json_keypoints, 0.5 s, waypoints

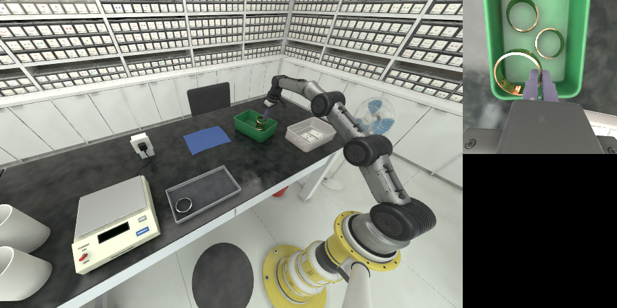R 676 -133 919, 25 -4 -97, 17 -98 8, 5. Camera 71 458 1410, 62 -36 -69, -51 -86 0
{"arm": {"points": [645.3, -128.6, 1035.1, 673.7, -121.3, 918.1, 677.8, -145.4, 920.2]}}

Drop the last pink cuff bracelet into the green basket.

{"arm": {"points": [645.6, -128.7, 981.4, 674.4, -123.7, 864.6, 677.7, -143.3, 866.3]}}
